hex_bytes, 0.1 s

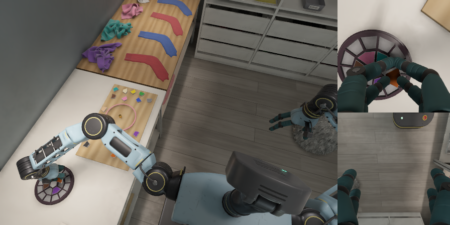R 504 700 338, 0 100 0, -96 0 28, 112, tips 19 -66 131, 19 66 131, -19 66 131, -19 -66 131. L -502 940 204, -3 99 10, 97 0 25, 0, tips 19 5 128, 19 -5 128, -19 -14 130, -19 13 131. Base. Camera 1791, 2 86 50, 100 -2 0

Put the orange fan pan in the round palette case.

8008008008008008000008008008008008008008008008008008008007D17E88537F7802855FFF800800800800800800800800800800800800800800800
